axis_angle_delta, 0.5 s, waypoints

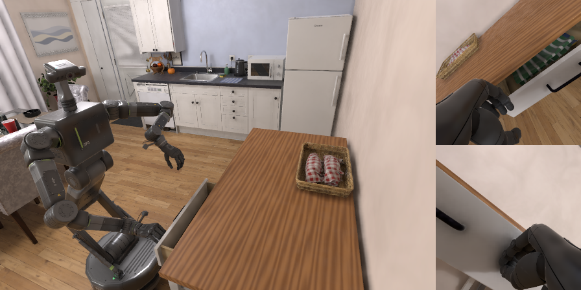R 551 -160 762, 82 -2 -57, 57 -1 82, 0, tips 14 39 123, 22 48 124, 4 46 123, -12 51 122, -27 53 109. L 438 158 944, 7 0 -100, -100 2 -7, 31, tips 15 -24 124, 21 -69 126, 4 -70 125, -13 -70 122, -28 -72 109. Base. Camera 1111 -766 1674, -35 81 -48, 93 37 -6

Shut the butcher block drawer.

right position: 5.7 -0.1 -0.1; rotation: 0.49 0.87 0.05 0.2; thumb: 0.0 0.5 -0.1; index: 0.1 0.5 0.2; middle: 0.0 0.4 0.2; ring: 0.0 0.0 0.0
left position: 0.1 0.0 0.0; thumb: 0.0 0.0 0.0; index: 0.0 0.0 0.0; middle: 0.0 0.0 0.0; ring: 0.0 0.0 0.0; little: 0.0 0.0 0.0
base: 0.0 0.0 0.0
